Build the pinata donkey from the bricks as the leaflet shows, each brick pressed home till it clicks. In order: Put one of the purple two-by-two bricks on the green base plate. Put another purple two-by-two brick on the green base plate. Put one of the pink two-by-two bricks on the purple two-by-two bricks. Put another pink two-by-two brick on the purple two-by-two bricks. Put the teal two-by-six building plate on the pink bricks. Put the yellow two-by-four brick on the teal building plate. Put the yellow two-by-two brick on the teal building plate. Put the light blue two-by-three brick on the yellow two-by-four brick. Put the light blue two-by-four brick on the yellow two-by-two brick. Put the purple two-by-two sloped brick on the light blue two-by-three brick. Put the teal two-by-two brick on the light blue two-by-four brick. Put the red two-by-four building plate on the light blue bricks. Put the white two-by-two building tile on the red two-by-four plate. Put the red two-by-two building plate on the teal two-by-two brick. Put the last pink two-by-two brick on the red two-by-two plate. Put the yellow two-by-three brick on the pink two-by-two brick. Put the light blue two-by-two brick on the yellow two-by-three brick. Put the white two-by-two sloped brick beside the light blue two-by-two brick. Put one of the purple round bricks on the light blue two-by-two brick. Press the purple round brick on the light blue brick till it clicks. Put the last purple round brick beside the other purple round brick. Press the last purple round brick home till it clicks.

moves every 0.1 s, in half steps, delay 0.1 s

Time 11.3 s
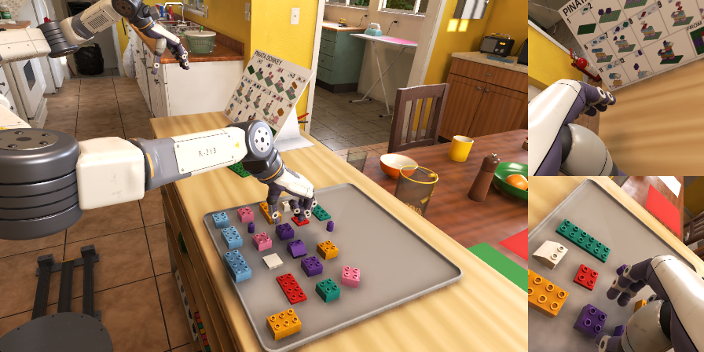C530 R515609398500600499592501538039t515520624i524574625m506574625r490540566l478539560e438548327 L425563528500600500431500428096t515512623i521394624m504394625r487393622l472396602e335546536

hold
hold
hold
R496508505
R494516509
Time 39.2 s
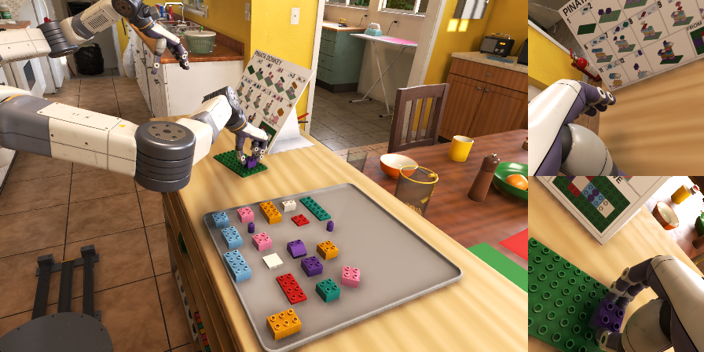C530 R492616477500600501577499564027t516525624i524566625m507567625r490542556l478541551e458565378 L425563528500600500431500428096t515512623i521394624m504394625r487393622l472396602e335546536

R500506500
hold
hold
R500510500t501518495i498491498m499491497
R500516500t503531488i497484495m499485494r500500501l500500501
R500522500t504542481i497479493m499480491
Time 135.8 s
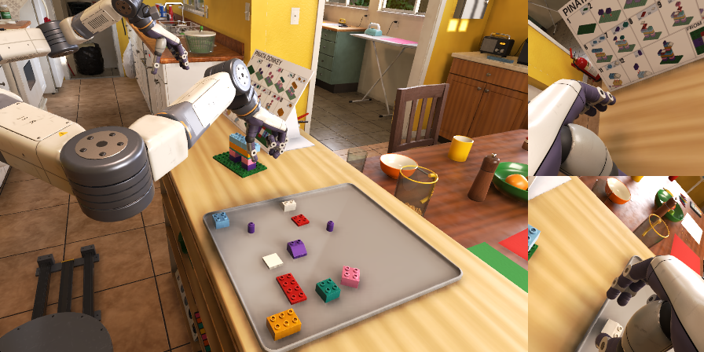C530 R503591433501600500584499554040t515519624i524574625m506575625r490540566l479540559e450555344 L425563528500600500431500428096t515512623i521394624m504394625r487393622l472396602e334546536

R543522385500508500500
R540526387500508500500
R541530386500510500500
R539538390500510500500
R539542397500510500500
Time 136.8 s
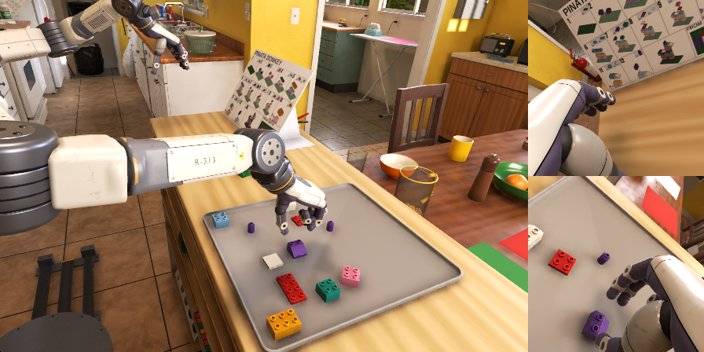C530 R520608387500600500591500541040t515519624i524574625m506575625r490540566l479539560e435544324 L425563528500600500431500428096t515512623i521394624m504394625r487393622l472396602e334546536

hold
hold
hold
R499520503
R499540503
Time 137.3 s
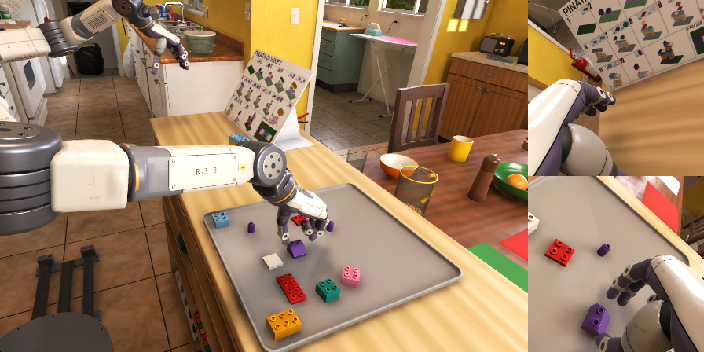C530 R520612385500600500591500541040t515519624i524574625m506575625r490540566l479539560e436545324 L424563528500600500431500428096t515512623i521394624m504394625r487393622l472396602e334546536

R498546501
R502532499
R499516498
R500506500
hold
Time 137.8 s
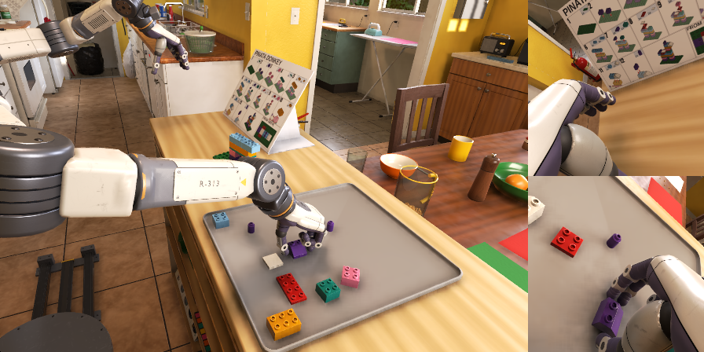C530 R520619385500600500591500541040t515519624i524574625m506575625r490540566l479539560e437546325 L425563528500600500431500428096t515512623i521394624m504394625r487393622l472396602e334546536

R500500500
hold
Rt500504500i500495500m500495500
hold
R500500500i500495500m500495500
Rt500503500i500495500m500495500
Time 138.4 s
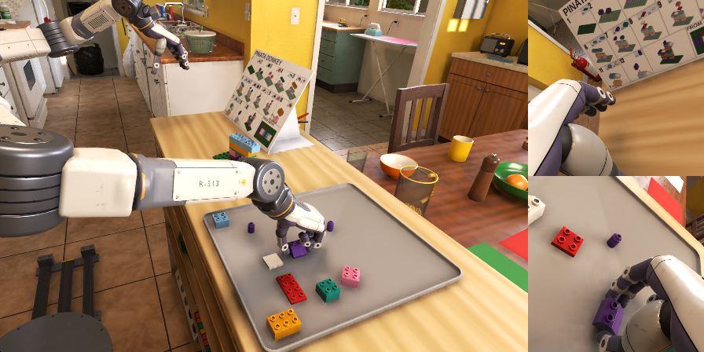C530 R520619385500600500591500541033t515522624i524570625m506570625r490540566l479539560e437546325 L424563528500600500431500428096t515512623i521394624m504394625r487393622l472396602e334546536

Rt500503500i500495500m500495500
Ri500495500m500495500
Rt500502500i500499500m500499500
Rt501508499i499497499m500498499r500500498l500501498
Rt501514497i499495498m500495497r500500497l501500497
Rt501515496i499494498
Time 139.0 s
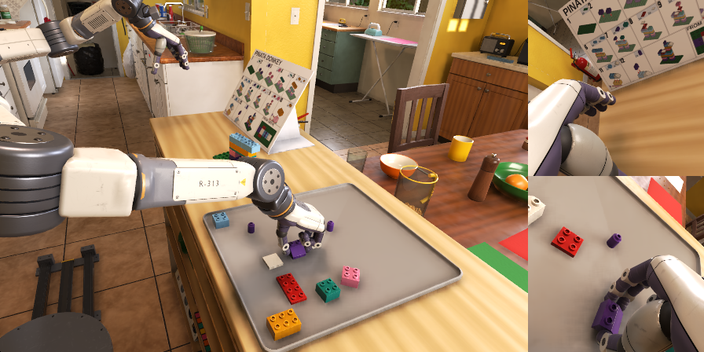C530 R520619385500600500591500541028t515523624i524566626m506567626r490540565l479539559e437546325 L424563528500600500431500428096t515512623i521394624m504394625r487393622l472396602e334546536

Rt501515496i499492498m499492497r500500497l501500497
Rt501514497r500500497
Rl500500498
Rr500500497l500500498
R500488500
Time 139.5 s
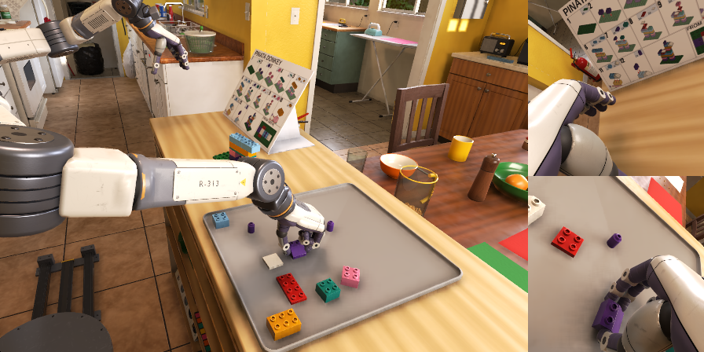C530 R520619385500600500591500541027t515524624i524566625m506566625r490540561l479539555e437546325 L424563528500600500431500428096t515512623i521394624m504394625r487393622l472396602e334546536

R500468500m500493498r500501497l500501498
R498442508
R493420522500498500500
R486414548500494500500r500501498l500501498
R476420576500490500500
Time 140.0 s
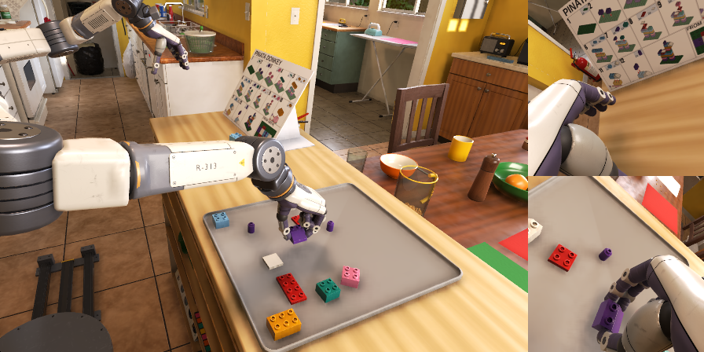C530 R519608388500600500591500542027t515524624i524566625m506566625r490541558l479540553e436545324 L425563528500600500431500428096t515512623i521394624m504394625r487393622l472396602e334546536

R470434599500490500500
R468446610500490500500r499501499l500501499
R467458616500490500500
R465464617500490500500
R464470618500490500500e546530565
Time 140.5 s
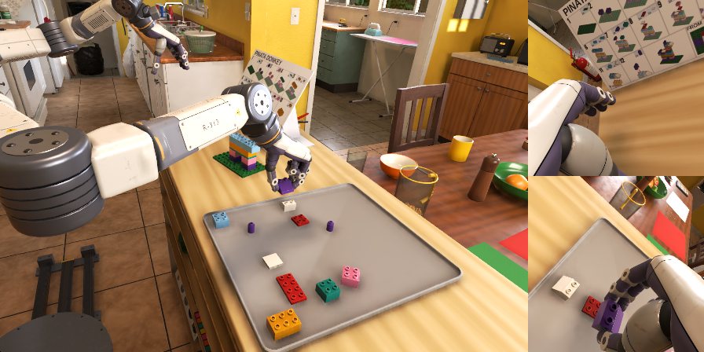C530 R512594411501600500587499549027t515524624i524566625m506566625r490542556l478542551e441549330 L425563528500600500431500428096t515512623i521394624m504394625r487393622l472396602e334546536

R463474621501490502500e545524571
R464480623501490502500
R463484621500490500500
R465490620500490500500
R463494621502490499500
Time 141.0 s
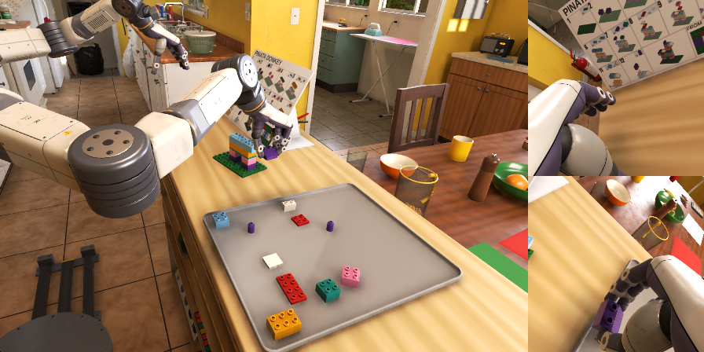C530 R504589440500600500583500556027t515524624i524566625m506566625r490542556l478542551e452556348 L425563528500600500431500428096t515512623i521394624m504394625r487393622l472396602e335546536

R463498621502490499500
R464506618502490499500
R467514606500490500500
R473522590500490500500
R481530561500492500500
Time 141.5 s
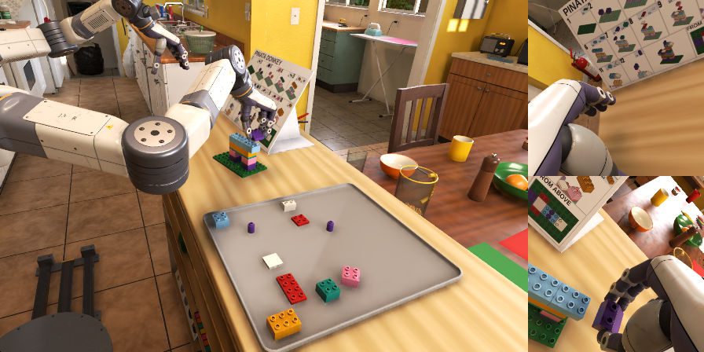C530 R495590467500600501578499562027t515524624i524566625m506566625r490542556l478542551e458561370 L424563528500600500431500428096t515512623i521394624m504394625r487393622l472396602e334546536

R489534534e501508523
R494528513
hold
R500504500
hold
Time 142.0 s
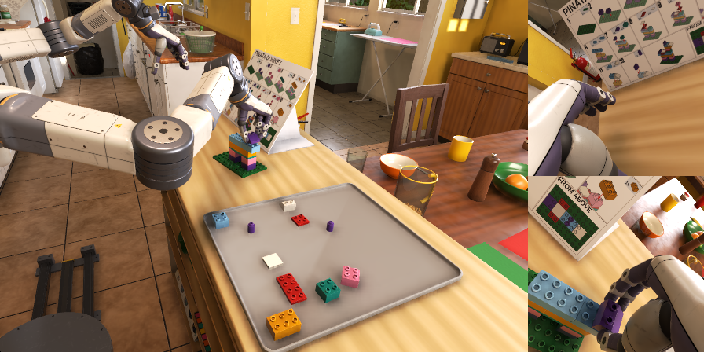C530 R493595474500600501576499565027t515524624i524566625m506566625r490542556l478542551e459563377 L425563528500600500431500428096t515512623i521394624m504394625r487393622l472396602e335546536

hold
R502504503501500502500
R503508505502500503500
R503512505
R503510501
R500508500
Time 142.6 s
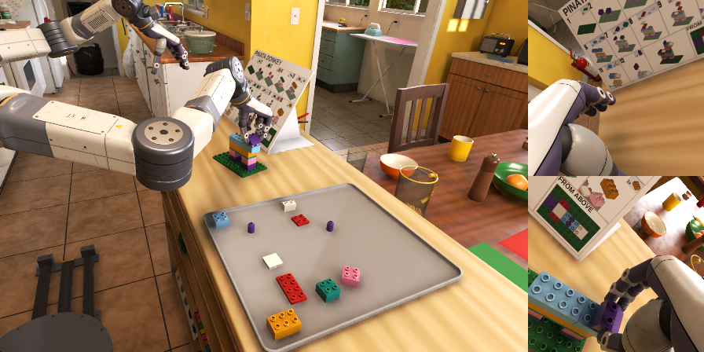C530 R494597474499600502576500565027t515524624i524566625m506566625r490542556l478542551e459564377 L425563528500600500431500428096t515512623i521394624m504394625r487393622l472396602e334546536

hold
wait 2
R500508500t502526492i498488496m500489496l501499501
R500516500t504539483i497481493m499482492r500501501
R500522500t505543480i497478492m499480491r500501500
R500526500498500501500
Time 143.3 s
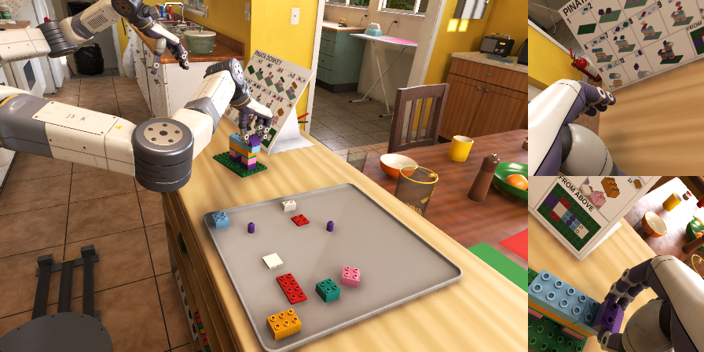C530 R494598474499600502576499565026t514525624i523565625m506566625r490542556l478541551e458565377 L424562528500600500431500428096t515512623i521394624m504394625r487393622l472396602e334546536

R502524499m500479491l500501499
hold
R503512501
R501504502
hold
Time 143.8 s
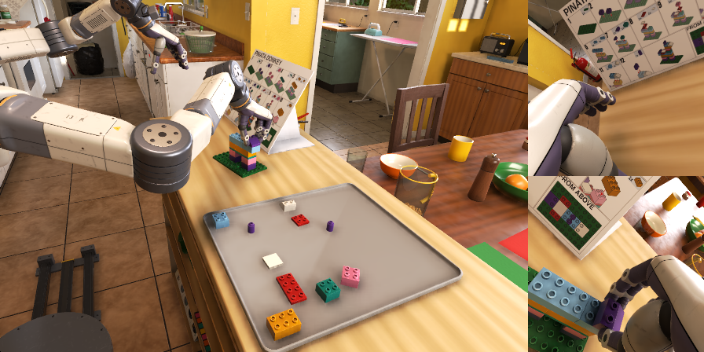C530 R494598474499600502577499564025t515526624i524566625m508566625r490543556l478542551e458565377 L424562528500600500431500428096t515512623i521394624m504394625r487393622l472396602e334546536

hold
R500504500
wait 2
R500502500t502523493i499488497m498489496
R500500500t500501500i500499500m500499500
Rt500498500i500502500m500502500
R500496500t500496500i499504500m501504500
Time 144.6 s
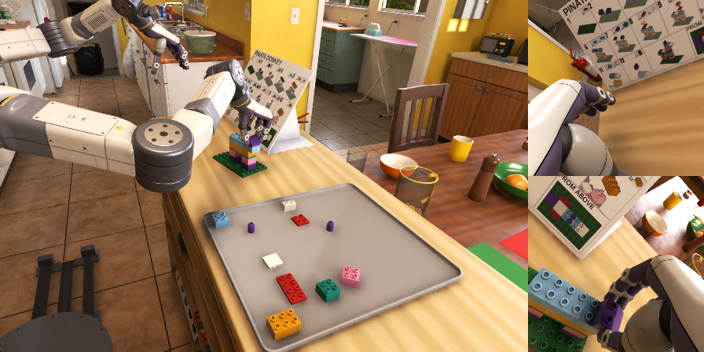C530 R494598474499600502576500564028t515524624i524567626m508567626r490543556l478542551e458565377 L424563528500600500431500428096t515512623i521394624m504394625r487393622l472396602e334546536

R500480500t500493500i499508500m500508500r500499502l500499501
R502458499500502500500i500508500m499508500r500498504l501497503
R506446487500510500500t500497500i500504500m498504500r500499504l500499504
R509446470500520500500t500501500r500499507l500499503
R517460446500532500500m499499500r500499505l500499506
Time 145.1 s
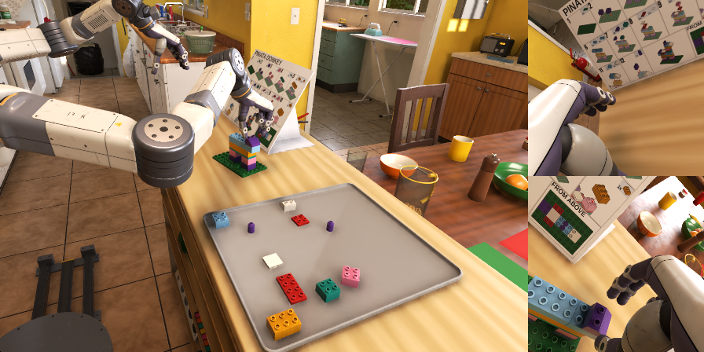C530 R494591473499600502579500562043t515518624i524575626m507575625r490541560l478540554e459563378 L425563528500600500431500428096t515512623i521394624m504394625r487393622l472396602e334546536

R524472428500540500500r500499505
R528486416500542500500r500500502
R530492408498542501500
R532496404497542499500e490486442
R533498398497544499500e488482438
